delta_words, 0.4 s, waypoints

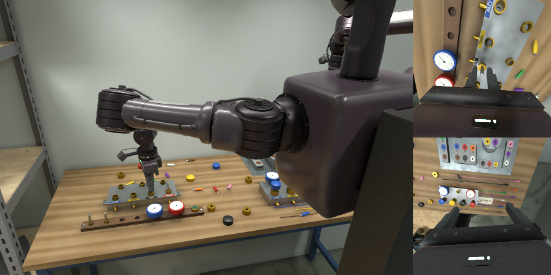R 473 329 1027, 0 100 0, 93 0 38, 110. L -202 599 863, 0 100 0, -38 0 93, 22. Base. Camera 673, 0 42 91, 100 -1 0

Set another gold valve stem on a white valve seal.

R right 0 tipaway 0 L left 25 up 41 near 25 tipaway 0 B500500500
